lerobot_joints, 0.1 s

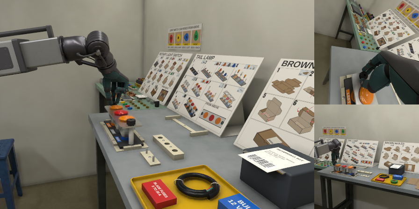R joints -3 100 88 32 -82 -61, 642 142 90, 1 0 -100, 42 91 0, 18, tips 14 30 122, 24 63 123, 7 64 123, -9 31 76, -17 31 66. Torso joints 510. Base. Camera 727 -732 282, 9 97 -23, 100 -9 3
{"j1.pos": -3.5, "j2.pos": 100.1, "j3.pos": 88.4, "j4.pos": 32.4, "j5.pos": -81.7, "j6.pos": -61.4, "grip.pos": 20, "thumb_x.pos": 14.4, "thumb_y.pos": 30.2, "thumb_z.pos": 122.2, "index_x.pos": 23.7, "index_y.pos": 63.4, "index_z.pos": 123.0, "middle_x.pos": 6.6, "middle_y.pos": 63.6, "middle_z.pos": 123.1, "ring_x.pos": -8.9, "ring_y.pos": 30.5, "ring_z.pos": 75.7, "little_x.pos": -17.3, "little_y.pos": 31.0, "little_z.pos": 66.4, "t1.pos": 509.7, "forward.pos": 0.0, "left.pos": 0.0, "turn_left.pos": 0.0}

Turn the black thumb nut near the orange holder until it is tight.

{"j1.pos": -6.3, "j2.pos": 100.9, "j3.pos": 48.7, "j4.pos": 21.0, "j5.pos": -70.1, "j6.pos": -36.3, "grip.pos": 4, "thumb_x.pos": 15.9, "thumb_y.pos": 41.3, "thumb_z.pos": 119.2, "index_x.pos": 22.8, "index_y.pos": 57.8, "index_z.pos": 122.0, "middle_x.pos": 5.6, "middle_y.pos": 57.6, "middle_z.pos": 121.1, "ring_x.pos": -8.8, "ring_y.pos": 29.5, "ring_z.pos": 71.7, "little_x.pos": -15.3, "little_y.pos": 31.0, "little_z.pos": 62.4, "t1.pos": 509.7, "forward.pos": 0.0, "left.pos": 0.0, "turn_left.pos": 0.0}
